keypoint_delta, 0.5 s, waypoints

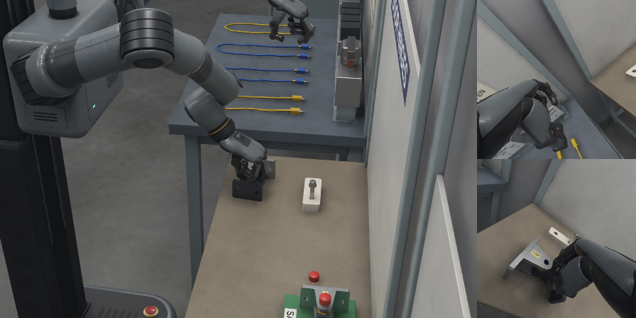R 28 907 1363, 1 100 0, 97 -1 -24, 12, tips 17 33 123, 25 62 125, 6 62 125, -14 43 56. L 138 694 1691, 1 100 0, -98 1 20, 21, tips 17 -20 108, 26 -72 109, 6 -44 75, -13 -41 66. Base. Camera 946, 0 53 85, 100 0 0

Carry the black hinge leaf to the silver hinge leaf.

R500502501491500502509500497t500494500i501505500m500505500r500500501 L501501500504500499495500501t500500500i500500500m500500500r500500500
